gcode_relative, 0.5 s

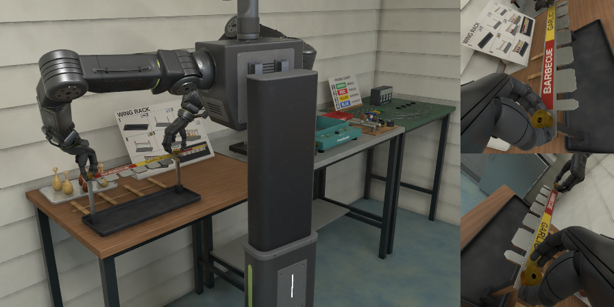R 390 88 1042, 1 1 -100, -5 100 1, 36, tips 13 15 105, 20 63 105, 5 64 105, -8 33 56, -18 33 50. L 335 423 1040, -1 1 -100, -66 75 1, 20, tips 14 -22 104, 19 -54 105, 5 -54 105, -8 -34 48, -18 -33 44. Base. Camera -999 740 1534, 80 -51 -32, -54 -84 -2

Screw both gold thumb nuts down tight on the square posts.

T1 G91 G1 X0.3 Y-1.2 Z-0.4 A0.0 B0.3 C22.4 S36.0
T2 G91 G1 X-0.1 Y0.5 Z0.6 A-0.6 B-0.1 C-45.9 S4.2
T2 M100 (thumb) -1.1 -5.8 -3.1
T2 M100 (index) -0.1 2.9 -1.2
T2 M100 (middle) -0.7 3.2 -2.1
T2 M100 (ring) 0.1 -1.5 -1.5
T2 M100 (little) -0.3 -1.2 -0.1
